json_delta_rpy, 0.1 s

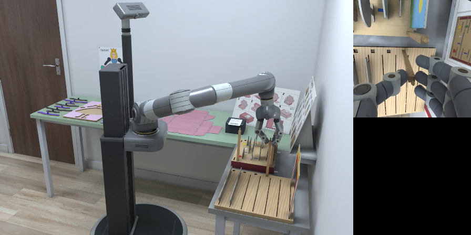R 694 -161 215, 17 -4 -98, 96 -23 18, 11, tips 0 -19 176, 30 14 178, 0 15 179, -30 16 178. Base. Camera 380 -1638 858, -9 93 -35, 100 9 0

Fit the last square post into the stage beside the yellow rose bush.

{"arm": {"grip": 0.03, "thumb": {"thumb_x": 0.0, "thumb_y": -1.6, "thumb_z": 0.0}, "index": {"index_x": 0.0, "index_y": -1.8, "index_z": 0.0}, "middle": {"middle_x": 0.0, "middle_y": 1.4, "middle_z": 0.1}, "ring": {"ring_x": 0.0, "ring_y": -1.5, "ring_z": 0.0}}}
